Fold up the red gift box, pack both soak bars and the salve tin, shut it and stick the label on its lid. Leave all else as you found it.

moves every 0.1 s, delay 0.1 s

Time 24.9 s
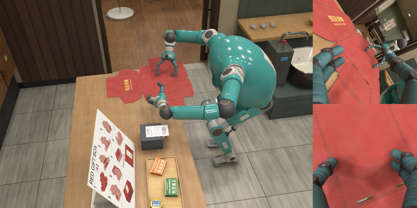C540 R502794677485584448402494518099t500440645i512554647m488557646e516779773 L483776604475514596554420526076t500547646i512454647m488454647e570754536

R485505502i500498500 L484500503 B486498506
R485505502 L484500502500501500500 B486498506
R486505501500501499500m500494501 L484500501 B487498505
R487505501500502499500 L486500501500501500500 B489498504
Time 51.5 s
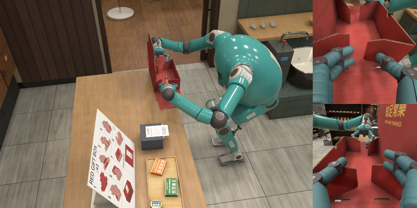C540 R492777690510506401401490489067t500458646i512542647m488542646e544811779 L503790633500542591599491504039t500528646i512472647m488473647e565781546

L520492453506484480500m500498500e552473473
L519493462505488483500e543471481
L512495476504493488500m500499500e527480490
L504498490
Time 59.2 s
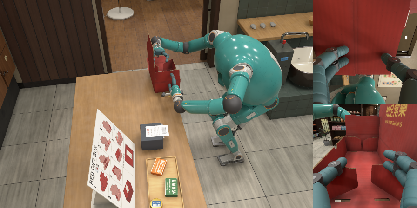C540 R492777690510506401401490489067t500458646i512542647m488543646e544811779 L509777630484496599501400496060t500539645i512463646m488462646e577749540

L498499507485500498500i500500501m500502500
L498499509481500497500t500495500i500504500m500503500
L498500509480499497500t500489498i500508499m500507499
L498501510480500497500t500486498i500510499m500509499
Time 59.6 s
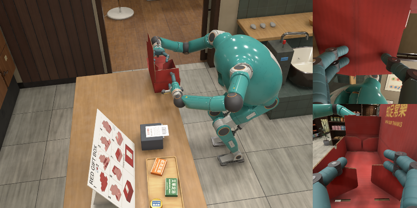C540 R492777690510506401401490489067t500458646i512542647m488543646e544811779 L508777632485514598498401514058t500538646i512463647m488463646e579746540

L498501510480500498500t500490498i500507499
L498502508480500498500t500497500i500502500m500502500
L498502507480499497500t500504501i500498501m500498501e492480509
L498504507480499497500t500508501i500494501m500494501
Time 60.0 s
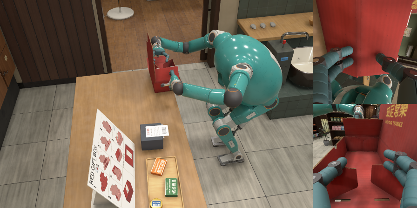C540 R492777690510506401401490489067t500458646i512542647m488543646e544811779 L508778635486542590494409542040t500528644i512471646m488471645e577740542

L498504508480500497500t500506501i500496501m500496501
L498505507480500497500t500506501i500497500m500497500
L498506506479500497500t500503501i500501500m500500501e482487515
L498507505479500497500t500502501i500501500m500501500e480492515
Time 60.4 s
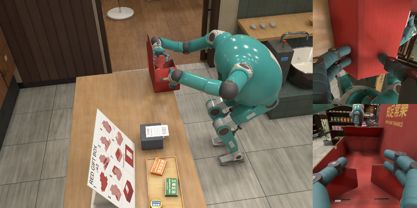C540 R492777690510506401401490489067t500458646i512542647m488543646e544811779 L508780637488566574490425565050t500534645i512466647m488467647e572731547

L498509505480500497500t500499501i500503500m500503500e478491518
L498509505480500498500t500494499i500504499m500505499e478490520
L498510504479499498500t500484497i500511498m500511498e477491522
L499512503479499497500t500474492i500519495m500519495e476494523
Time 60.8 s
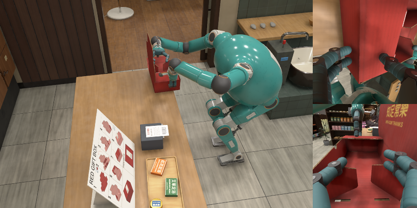C540 R492777690510506401401490489067t500458646i512542647m488543646e544811779 L507782638492585552487448584048t500534645i512469646m488469647e563728554

L499513502480500496500t500480495i500513497m500513497e476494525
L499515503480500497500t500490498i500508499m500508499
L499517505480500497500t500500501i500501501m500501501
L498519504481500497500t500503501i500500501m500500501
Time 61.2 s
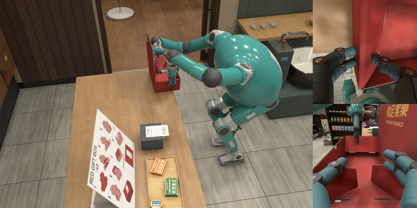C540 R492777690510506401401490489068t500458646i512542647m488543646e544811779 L507786638495597524485475596022t500518642i512479644m488479644e553724564

L499518503483500497500t500505503i500497502m500498502e478502529
L499514500487500498500t500497500i500502500m500502500e484506518
L500511498492500498500t500489497i500508498m500508498
L500506496t500478491i500517494m500517494
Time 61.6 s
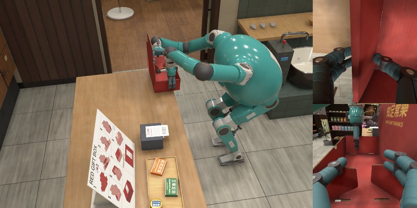C540 R492777690510505401401490489067t500458646i512542647m488543646e544811779 L507792639499600501484499599029t500523644i512476646m488476646e545723575

L500504497500500500500t500472486i500523491m500523491
L499502497502500500500m500520492
L499500498503500500500t500480490i500521492m500521492
L499500498504500500500t500482491i500520493m500520492
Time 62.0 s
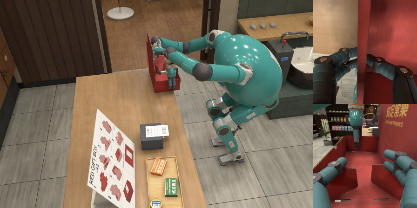C540 R492777690510506401401490489067t500458646i512542647m488543646e544811779 L507794637500600498484502599004t500507639i512487643m488487643e544724574

L499500497504500500500t500481490m500520492
L499501497504500500500t500479489i500520492
L499501496503500500500t500477487m500520491
L499501496503500500500
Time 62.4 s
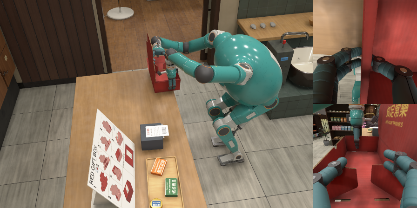C540 R492777690510505401401490489067t500458646i512542647m488543646e544811779 L507794637499600504484496599003t500509641i512489644m488489644e546725571

L499502496502500500500
hold
Lt500475485m500518491
hold
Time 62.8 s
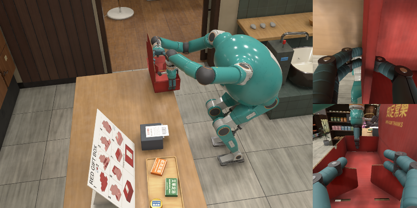C540 R492777691510505401401490489067t500458646i512542647m488543646e544811779 L507794636499600507484493598003t500510642i512490644m488490644e547726569

L499502497501500500500
L499503497507500500500
L499503497513500501500
L499503497511500501500
hold
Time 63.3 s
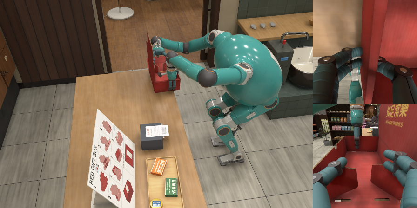C540 R492777690510505401401490489067t500458646i512542647m488543646e544811779 L508794636497599517484483597004t500510642i512490644m488490644e550728565

hold
L499503499
L499503499498500499500
L499503500491500499500
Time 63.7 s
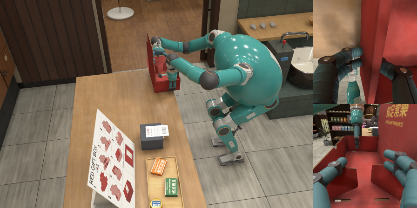C540 R492777690510505401401490489067t500458646i512542647m488543646e544811779 L508794636496598520484479597004t500511642i512490644m488490644e551729563

L499503500485500498500e487487525
L499503501481500497500
L499503500482499497500
L499503500487499498500
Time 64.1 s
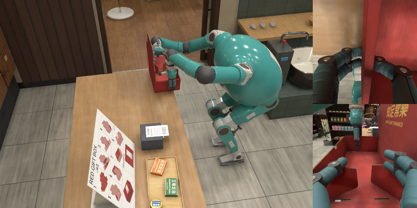C540 R492777690510505401401490489067t500458646i512542647m488543646e544811779 L507794636499600502484498599003t500510642i512490644m488490644e546725572

L499503499493500499500t500477487m500518492
L499502498500500499500t500479489i500517491m500517492
L499502498504500500500t500486493i500512494m500512495
L499502499506500501500t500496498i500504498m500504498
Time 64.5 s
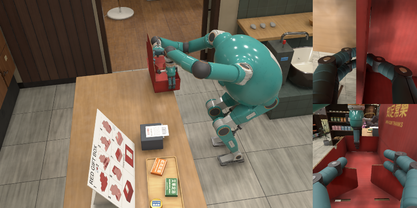C540 R492777691510505401401490489067t500458646i512542647m488543646e544811779 L507794637501600492484508598003t500509641i512489645m488489645e543723578

L499502499506500501500t500501500i500499500m500499500
L499502499504500500500
L499499500502500499500
L498488500503500500500
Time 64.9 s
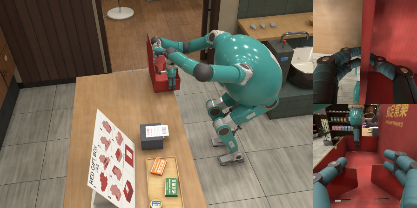C540 R492777690510505401401490489067t500458646i512542647m488543646e544811779 L507794637500600499484501599007t500511642i512487645m488487645e545724573

L497474500504500501500t500505503i500498501m500498501
L496462500505500501500t500501501i500501500m500501500
L495460502505500502500t500493497i500506498m500506498e506497494
L495471505504500503500t500479490i500515494m500516494e503498497
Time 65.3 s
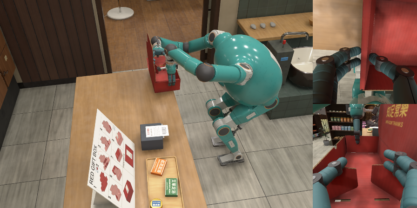C540 R492777690510505401401490489067t500458646i512542647m488543646e544811779 L507784637499600505484495599014t500516645i512485646m488485646e548722571

L496486507503500503500t500474485i500523489m500523489
L497497505502500503500t500479488i500519491m500519491
L498503502t500487493i500514494m500514494
L498509499t500510508i500495505m500495505
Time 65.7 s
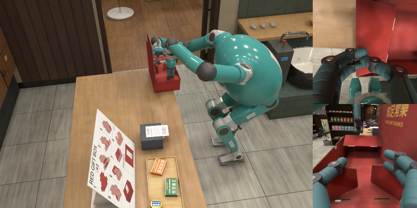C540 R492777690510505401401490489067t500458646i512542647m488543646e544811779 L505775639494599509484490598000t500499637i512497641m488497641e549722571

L499512499t500510508i500495505m500496505
L499514499t500507506i500498503m500498503
L499516499t500502503i500501501m500500502
L498516499t500499500i500500501m500499501
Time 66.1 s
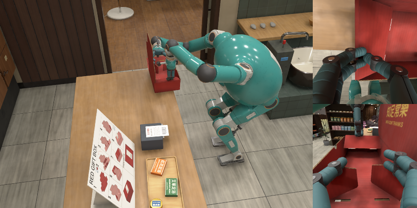C540 R492777690510506401401490489067t500458646i512542647m488543646e544811779 L505778639493599510484489598000t500507644i512495645m488497645e548723570

L499514499t500494497i500501500m500500501
Lt500497499i500497502m500497502
L499513498i500497502m500496502
hold
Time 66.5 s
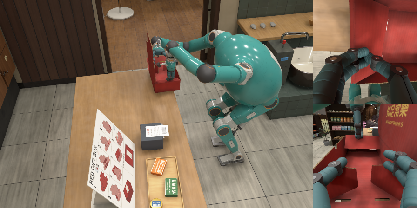C540 R492777691510505401401490489067t500458646i512542647m488543646e544811779 L505780639492599510484489598000t500508645i512499644m488501644e548724570

hold
L499509499492500497500
L499507500485500495500t500498499i500494502m500493502
L499504501482500495500t500504500i500489503m500488503
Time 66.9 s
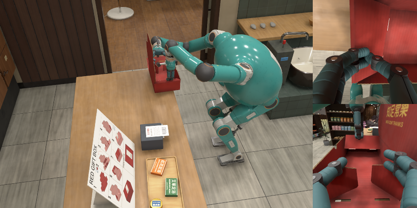C540 R492777690510505401401490489067t500458646i512542647m488543646e544811779 L505780639495600502484497599000t500508645i512500644m488501643e547723572

L500500501481499495500t500503500i500490503e489488535
L500498501481499495500t500509500i500483503m500482503
L500497501482499495500t500504500i500487503m500486504
L500498499487500497500t500509500i500481502m500480503
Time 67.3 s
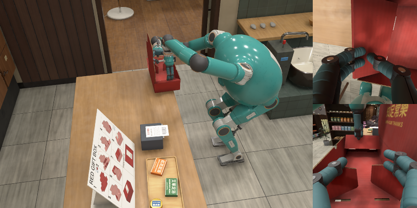C540 R492777690510505401401490489067t500458646i512542647m488543646e544811779 L505779640504596473484527595009t500515645i512489645m488489645e540718591

L501499498493500498500t500504500i500485502m500485502
L501500497498500499500t500509500i500485500m500482500
L501501497501500500500i500497500m500488500
L501501497503500501500t500511500i500498500m500496500
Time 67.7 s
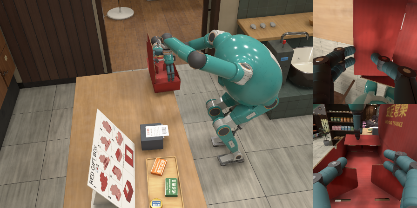C540 R492777690510505401401490489067t500458646i512542647m488543646e544811779 L506778639505595468485532593031t500521645i512473647m488472647e539718593

L501501497t500512500i500499500m500501500
L501501496502500500500t500512500i500497500m500502500
L501501497503500500500t500511500i500495500m500499500
L501501497t500509500i500495500m500497500
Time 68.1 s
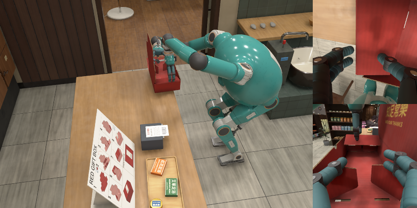C540 R492777690510505401401490489067t500458646i512542647m488543646e544811779 L507778638504596472484529595045t500533645i512472647m488470647e540717590

L501501497502500500500t500507500i500494500m500495500
L501501497503500500500t500502500i500495500m500495500
L501501497505500500500t500499501i500496500m500496500
L502504497510500501500t500497501
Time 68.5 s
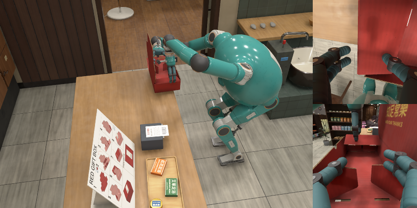C540 R492777690510505401401490489067t500458646i512542647m488543646e544811779 L508778636504597476484524596058t500540645i512466647m488466647e542718586

L503507498515500502500
L504508498517500502500t500498500e514508467
L504508498518500502500i500499500m500499500
L504509498519500502500
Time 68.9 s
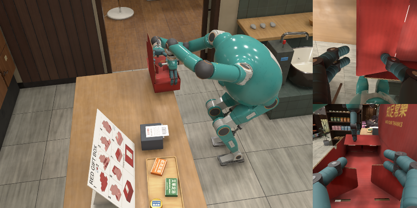C540 R492777690510506401401490489067t500458646i512542647m488543646e544811779 L510781636500600498484502599056t500538646i512464647m488464647e546721575

L503509498518500501500
L503508499514500501500
L502506500510501501500
hold
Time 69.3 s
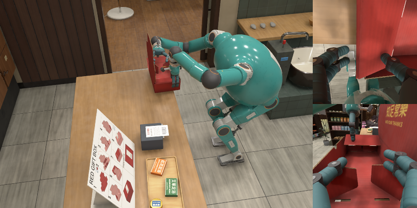C540 R492777690510505401401490489067t500458646i512542647m488543646e544811779 L512784637496598521484478596057t500538646i512464647m488464647e553727562

L499503499501500500500t500499499
hold
hold
L498503503501500499500t500499500i500503500m500503500
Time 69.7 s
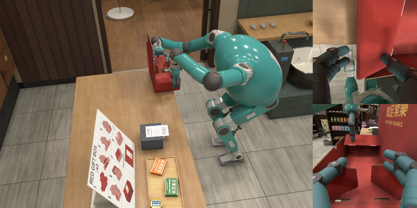C540 R492777690510505401401490489067t500458646i512542647m488543646e544811779 L512784636495597524484475596058t500539645i512464647m488464647e555728560

L498505506502500500500t500496500
L498507507t500494500i500505499m500505499
L498509507t500495500m500503499
L498513506493500498500t500496500i500503499m500503499
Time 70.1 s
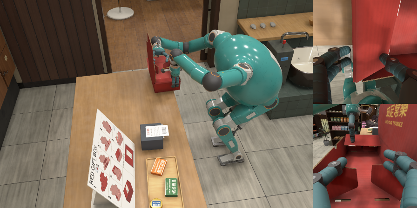C540 R492777690510506401401490489067t500458646i512542647m488543646e544811779 L511785639495596527484473595050t500534645i512467646m488467646e554729560

L498518504485500497500i500502500m500502500
L499520502481500497500e479490532
L499523500480500497500
L499523497484500497500
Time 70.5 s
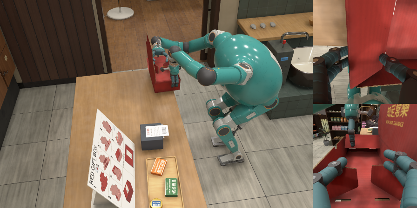C540 R492777691510506401401490489067t500458646i512542647m488543646e544811779 L511788641497599510484489598049t500534643i512468646m488468646e548726568

L500524493488500497500
L500524491492499497500
L500525490494499497500
L500524490495500497500
